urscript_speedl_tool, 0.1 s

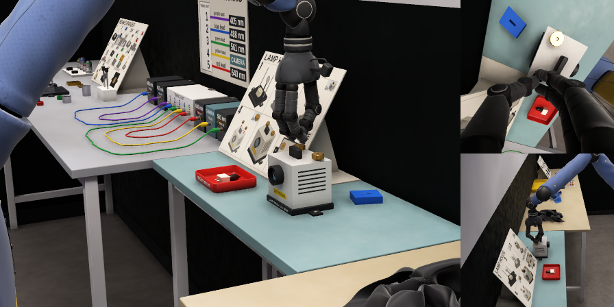R 138 378 1616, 1 100 -1, -73 0 -69, 0, tips 0 -7 176, 15 6 178, -15 6 177. Base. Camera 525, -1 25 97, 100 3 0

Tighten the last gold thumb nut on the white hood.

speedl(in_tool([-0.008, -0.001, -0.002, -0.01, 0.01, -2.04]), a=5)
rq_move(255)
set_thumb([0.000, 0.000, 0.000])
set_index([0.000, 0.000, 0.000])
set_middle([0.000, 0.000, 0.000])
set_base([0.000, 0.000, 0.00])
